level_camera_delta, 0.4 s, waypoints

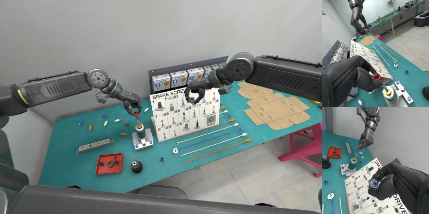R 129 376 326, -7 99 -14, -83 2 56, 14, tips 13 25 104, 20 51 105, 5 53 105, -9 36 47, -18 35 43. L -115 437 306, 8 96 -28, -96 0 -28, 5, tips 13 -28 104, 13 -54 105, 6 -38 53, -8 -35 47, -18 -34 43. Base. Head 4 52. Camera 701, 0 79 61, 100 0 0

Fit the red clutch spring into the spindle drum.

R500500500500500500486t503525490i498489496m499488495r500500500l501499501 L500565500500500500495t502491497i502509497m500500500r499499499l500499499 B500500500 E500500
